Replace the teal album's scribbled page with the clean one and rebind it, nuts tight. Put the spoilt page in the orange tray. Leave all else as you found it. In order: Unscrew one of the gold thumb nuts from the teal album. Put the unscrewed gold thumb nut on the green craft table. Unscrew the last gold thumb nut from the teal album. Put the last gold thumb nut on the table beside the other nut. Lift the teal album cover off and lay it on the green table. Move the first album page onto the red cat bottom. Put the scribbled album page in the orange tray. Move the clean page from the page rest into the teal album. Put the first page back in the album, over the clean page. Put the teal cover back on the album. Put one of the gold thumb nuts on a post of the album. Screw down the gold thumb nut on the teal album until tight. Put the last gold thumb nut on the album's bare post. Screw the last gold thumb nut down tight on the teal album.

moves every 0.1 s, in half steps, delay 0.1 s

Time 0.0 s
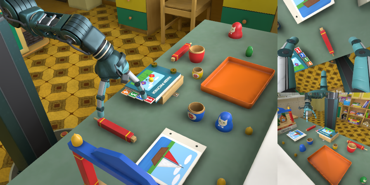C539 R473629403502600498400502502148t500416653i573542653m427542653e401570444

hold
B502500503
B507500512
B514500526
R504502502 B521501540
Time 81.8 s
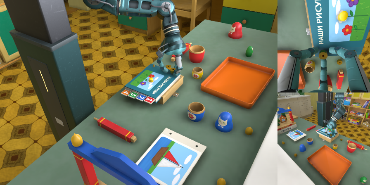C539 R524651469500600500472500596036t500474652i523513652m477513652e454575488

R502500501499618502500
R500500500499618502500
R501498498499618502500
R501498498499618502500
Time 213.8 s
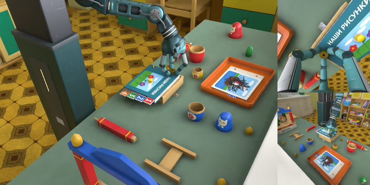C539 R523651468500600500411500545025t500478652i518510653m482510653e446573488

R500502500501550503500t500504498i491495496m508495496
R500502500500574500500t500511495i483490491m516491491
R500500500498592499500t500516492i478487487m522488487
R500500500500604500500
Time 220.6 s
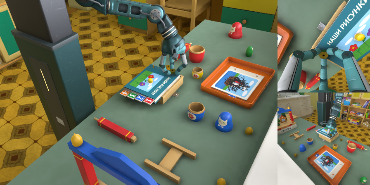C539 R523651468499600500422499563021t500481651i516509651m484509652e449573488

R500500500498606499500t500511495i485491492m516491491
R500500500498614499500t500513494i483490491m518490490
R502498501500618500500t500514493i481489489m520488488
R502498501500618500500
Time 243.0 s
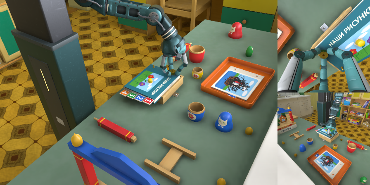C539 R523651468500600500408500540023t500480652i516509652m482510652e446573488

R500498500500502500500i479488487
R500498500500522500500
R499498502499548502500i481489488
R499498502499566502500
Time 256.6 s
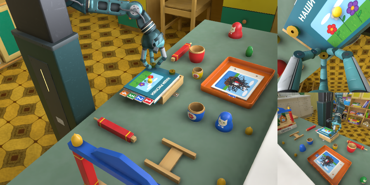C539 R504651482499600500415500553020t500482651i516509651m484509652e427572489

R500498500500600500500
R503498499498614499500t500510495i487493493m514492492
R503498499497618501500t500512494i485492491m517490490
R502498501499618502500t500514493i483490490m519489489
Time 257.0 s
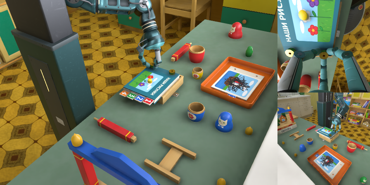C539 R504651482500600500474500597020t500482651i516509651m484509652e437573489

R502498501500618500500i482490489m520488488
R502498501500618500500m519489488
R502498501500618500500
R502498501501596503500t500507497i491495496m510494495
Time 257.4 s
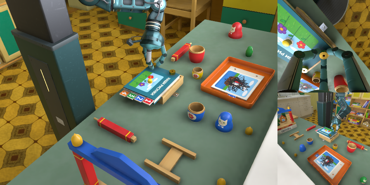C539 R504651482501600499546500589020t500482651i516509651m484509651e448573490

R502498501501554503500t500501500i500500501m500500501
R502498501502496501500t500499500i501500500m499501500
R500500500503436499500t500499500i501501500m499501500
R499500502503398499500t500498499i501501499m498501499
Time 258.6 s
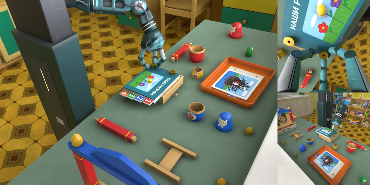C539 R504651482499600500417499556029t500478653i520512652m481511652e428572489

R501500498501436498500t500505500i496498500m503498500
R502500496501462498500t500501500m503498501
R498502499500496500500t500499500i496498501
R497502501499534502500t500505497i494497497m507496496
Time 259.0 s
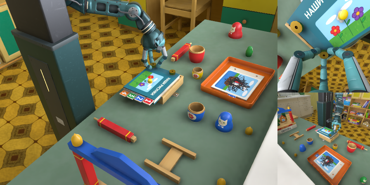C539 R504651482500600500404500529024t500480653i518510652m482510653e425571490

R500502500499562502500t500511495i489494494m512493493
R500500500500578500500t500511496i490494494m510494494
R500498500498596499500t500511496i489494494m511494494
R500498500498610499500t500512495i487492493m513492493
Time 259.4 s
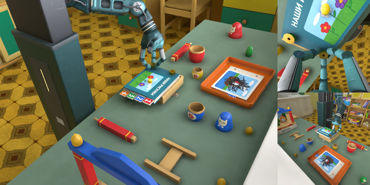C539 R504651482499600500426499567021t500481652i516509652m484509652e428572489

R503498499498618499500t500514494i485491491m516491491
R502498501500618500500t500515492i483490489m518490489
R502498501500618500500t500516492i481489488m519489488
R502498501500620500500
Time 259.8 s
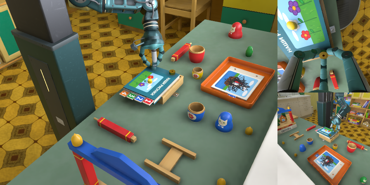C539 R504651482500600500499500600020t500482652i516509651m484509652e440573489

R502498501501618503500
R502498501501606503500t500511495i488493493m513493493
R500498500501568503500t500503499i497498499m503498499
R500498500500514500500t500499500i501500500m499500500
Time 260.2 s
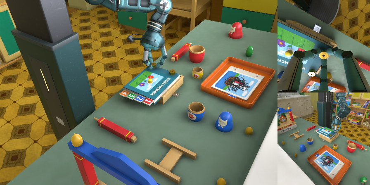C539 R504651482500600499569501572020t500481652i516509651m484509652e453572490

R500498500500452500500t500499500i501501500m499501500
R499498502502406501500t500498499i501501499m498501499
R499500502502386501500t500498500i501501500m498501500
R498500499501382498500t500495500i504502500m496502500
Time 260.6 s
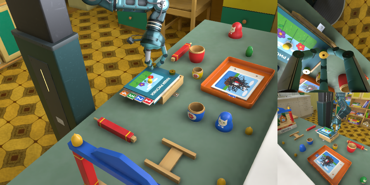C539 R504651482499600500527500596026t500478652i518510651m482510651e447573490

R498500499501382498500t500495500m496502501
R498500499501382498500i504502501
R500500500501382498500t500499500
R500500500501388498500t500504500i498499500m503498500
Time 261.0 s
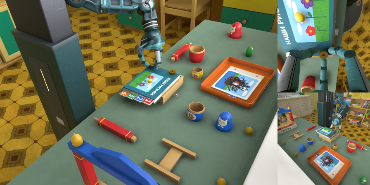C539 R504651482499600500445499584034t500474652i522513652m478512652e433573488

R498500499501404498500i496498500m504498500
R498500499501416498500t500504500
R500500500501428498500t500504500i496498500m504498500
R503500499499454497500t500504500i496498500m503498500
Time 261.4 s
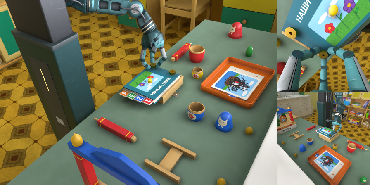C539 R504651482499600500407499536026t500479652i518511652m482510652e426571490

R501500498498478499500t500502500i499499500m501500500
R501500498500492500500t500505498i492495496m507496496
Rt500509496i487492493m513492493
Rt500511494i485491491m516491491
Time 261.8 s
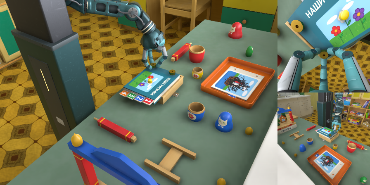C539 R504651482500600500404500527022t500481652i517510652m483510652e425571490

Rt500510495
R500500500500506500500t500510495i485491492m516491491
R498500499500532500500i485491492
R497500501499558502500
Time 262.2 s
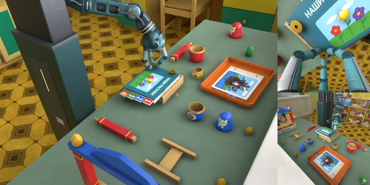C539 R504651482500600500405500530020t500482651i516509652m484509652e425571490

R500500500499574502500t500511495i484491491m517490491
R500500500500590500500t500512494m517490490
R500498500500606500500i483491490
R500498500498616499500t500514493i481489489m519489488
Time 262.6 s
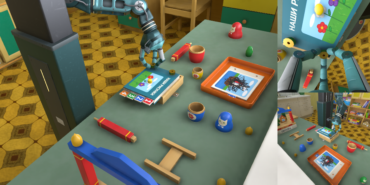C539 R504651482500600500444499583020t500482651i516509651m484509651e432572488

R502500501498618499500
R502498501499618502500
R502498501501618503500
R502498501500618500500
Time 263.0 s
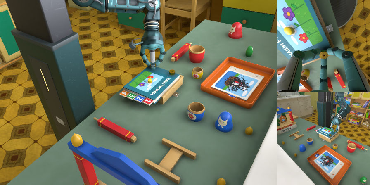C539 R504651482500600500524500597020t500482651i516509651m485509651e446573490

R501498503500614500500t500511494i484491491m516491491
R499498502499580502500t500504498i494497497m506496497
R500498500501534503500t500499500i501500500m499500500
R500498500502470501500t500499500
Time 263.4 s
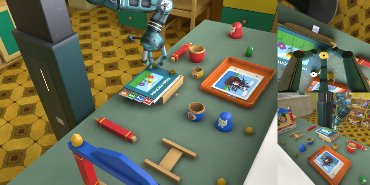C539 R504651482500600499572501569022t500481651i517510652m484509652e455572490

R500498500503418499500t500498500i501501500m499501500
R497500501500388500500t500498500i501501500m498501500
R498500499500382500500t500497500i503502500m497502500
R498500499500382500500m497502500
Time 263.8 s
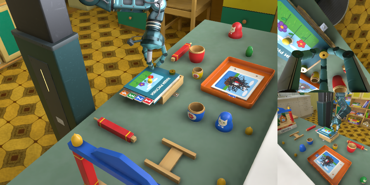C539 R504651482499600500522500598026t500479651i518511652m482511652e448573490

R500500500501384498500t500498500i503502500m497502500
R500500500501382498500t500498500
R498500499501384498500t500500501i499499501m501500501
R498500499501398498500t500503501i497498501m503498501
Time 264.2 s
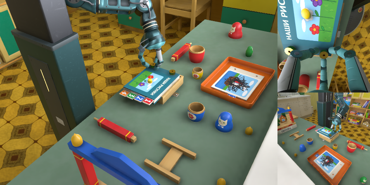C539 R504651482499600500434499575032t500476652i521512652m479512652e431572488

R500500500501414498500
R500500500501424498500t500505500i495497500m505497500
R501500498501446498500t500501500i497499499m502499499
R501500498501472498500t500507497i490495495m509495495
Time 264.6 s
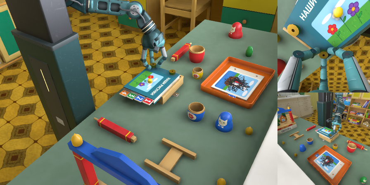C539 R504651482499600500406500534024t500480653i518510653m482510653e426572489

R498500499500512500500t500512494i484490490m517490490
R498500499500548500500t500515492i480489488m520488488
R500500500500568500500t500510496i486492493m514492493
R500500500500586500500
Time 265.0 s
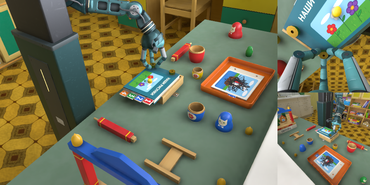C539 R504651482500600500412500548020t500482651i515509651m484509651e426572489

R500498500499602502500m514492493
R503498499497614501500t500511495i486492492m515491492
R503500499498618499500t500512494i484490490m517490490
R502500501498620499500t500514493i481489489m519489489
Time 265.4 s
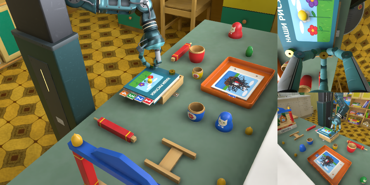C539 R504651482500600500466500594020t500482652i516509652m484509652e434573488

R502498501500618500500i480489488m520488488
R502498501501618503500
R502498501502618501500i481489489m519489489
R502498501502592501500t500507497i491495495m509495495
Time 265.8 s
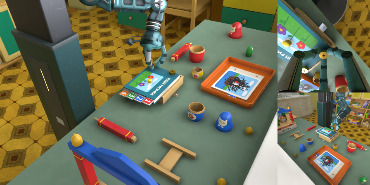C539 R504651482500600499556500583020t500482651i515509651m484509652e451572490

R502498501502550501500t500500499i500500501m499500500
R500498500502490501500t500499500i501500500
R500498500502432501500t500499500i501501500m499501500
R500500500500394500500t500498500i501501499m498501500
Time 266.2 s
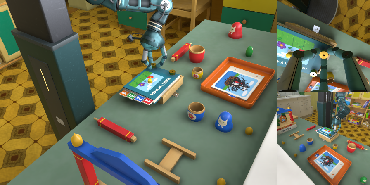C539 R504651482500600500564500577023t500480652i517510653m483510652e454572490

R500502500500382500500t500497500i502501499m497502500
R498502499500382500500t500495500i504503500m496502500
R498500499500384500500
R497500501501382498500m497502501
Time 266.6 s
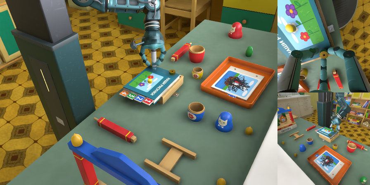C539 R504651482499600500487500599031t500476652i520512652m479512652e442573490

R497500501503382499500t500499501i501500501m499500501
R498500499501394498500t500504500i496498500m503498500
R500500500501412498500t500504500m504497500
R500500500501424498500t500505500i495497500m505497500
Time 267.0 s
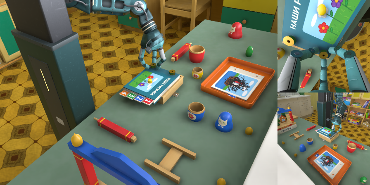C539 R504651482499600500420500561031t500476652i520512653m479512652e429572488

R501500498501438498500t500504500i496498500m504498500
R503498499501462498500t500504500i497498500m504498500
R500500500500496500500t500504498i494496497m507496497
R498502499500534500500t500509495i486492492m515492492
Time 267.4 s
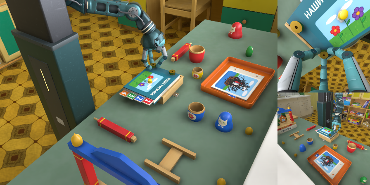C539 R504651482500600500405500530023t500481652i517510653m483510653e425571490

R498502499500562500500t500515492i479488486m521488486
R500500500499578502500i480488487m520488487
R500498500499594502500i481489489
R502498501498610499500m519489489
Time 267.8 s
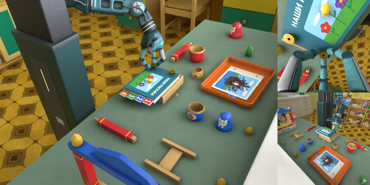C539 R504651482499600500433499574020t500482651i516509651m484509652e430572488

R502498501498618499500
R502498501498618499500
R502498501500618500500
R502498501500618500500
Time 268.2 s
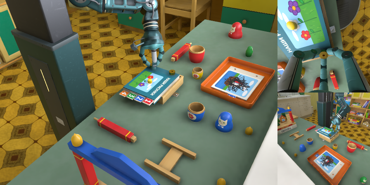C539 R504651482501600499499501600020t500482651i516509651m484509652e440573489

R502498501501618503500
R500498500501606503500t500509496i487492493m513492493
R500498500501568503500t500502499i497498499m503498499
R500498500500516500500t500499500i501500500m499500500
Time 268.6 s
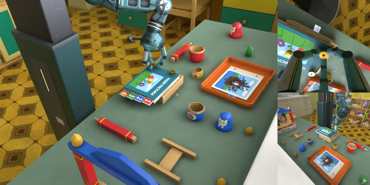C539 R504651482500600500569500572020t500481651i516509652m484509652e453572490

R500498500500452500500t500499500i501501500m499501500
R500498500500406500500t500498500i501501500m498501500
R499500502500384500500t500498500i502501500m498501500
R498500499500382500500t500496499i503502499m497502499
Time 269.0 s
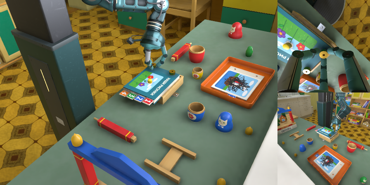C539 R504651482500600500526500596026t500478652i518511652m482510652e447573490

R498500499500382500500t500497500m497502500
R498500499501382498500i503502500m497502500
R500500500503384499500t500498501
R498500499501388498500t500501501i498499501m502499501
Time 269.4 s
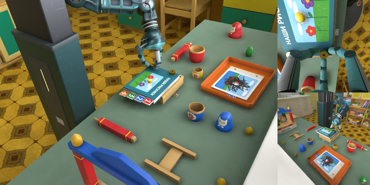C539 R504651482499600500455500589032t500475652i521512652m479512652e436573489

R498500499501404498500t500503501m503498501
R497500501501418498500t500504500i497498500m504498500
R500500500501430498500t500505500i496498500m505497500
R503500499501452498500t500505500i496498500
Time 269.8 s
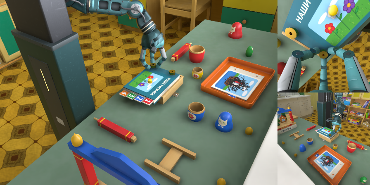C539 R504651482499600500409499542027t500478652i519511652m482511653e427572489

R501500498500476500500t500501500i499500500m501499500
Rt500506497i492495496m509495495
Rt500511494i484491491m517490490
Rt500516492i479488487m522487486
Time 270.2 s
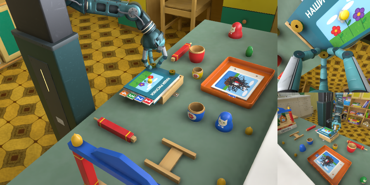C539 R504651482499600500404500527021t500482652i517510652m484509652e425571490

Rt500509496i487493493m515492492
R500500500500504500500t500509496
R498500499500528500500
R498500499500556500500i487493493
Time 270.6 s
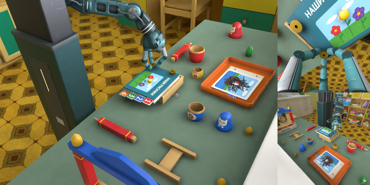C539 R504651482499600500404500530020t500482651i516509651m484509652e425571490

R498500499500572500500
R500500500499588502500
R500500500499604502500
R502500501498616499500t500510495i486492492m515491491
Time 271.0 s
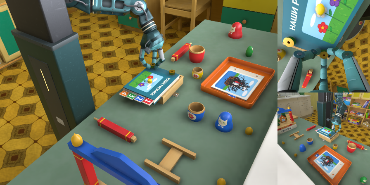C539 R504651482499600500442499581020t500482651i516509651m484509652e432572488

R502500501498620499500t500512494i484491491m517490490
R502498501500618500500t500513493i482490489m519489488
R502498501499618502500t500514493i481489489m520489488
R502498501501618503500
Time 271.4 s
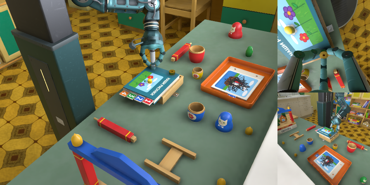C539 R504651482500600500522500598020t500482651i516509651m484509652e445573490

R502498501502616501500t500512494i484491491m517490490
R501498503500584500500t500505498i493496497m507496497
R499498502499540502500t500499500i501500500m499500500
R500498500502476501500t500499500
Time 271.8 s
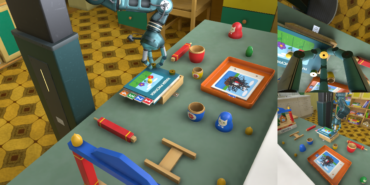C539 R504651482500600499572501569022t500481652i517510652m484510652e455572490

R500500500502420501500t500499500i501501500m499501500
R499500502500390500500t500498500i501501500m498501500
R497500501500382500500t500496500i503502500m496502500
R498500499501382498500t500496499
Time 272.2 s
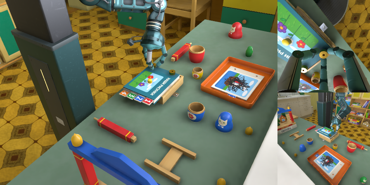C539 R504651482499600500524500597026t500479652i518511652m482510652e448573490

R499500497501382498500t500497500m497502500
R500500500501384498500i502501500
R500500500500384500500t500499501i500500501m501499500
R500500500501396498500t500503501i497498500m504498500
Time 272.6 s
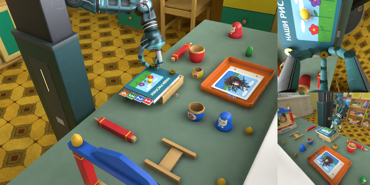C539 R504651482499600500436499577033t500475652i521512652m479512652e431572488

R498500499501414498500
R498500499501424498500t500504500i496497500m504498500
R501500498501442498500t500505500i496498500m504498500
R502500496499468497500t500504498i496498498m504498498
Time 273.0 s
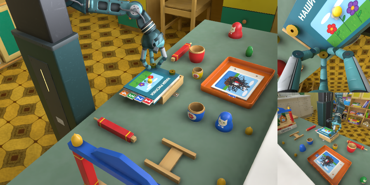C539 R504651482499600500407499536025t500478652i518510652m482510652e426572489

R501500498500506500500t500509496i489494494m512493494
R498500499500542500500t500513493i483490490m518489489
R500500500500564500500
R500500500500580500500
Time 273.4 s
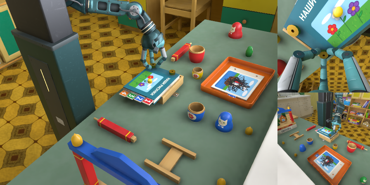C539 R504651482500600500411500546020t500482651i516509651m484509652e426572490

R500498500499600502500
R500498500497614501500t500513494i483490490m518489489
R502498501498618499500t500514493i482490489m520489488
R502498501500618500500
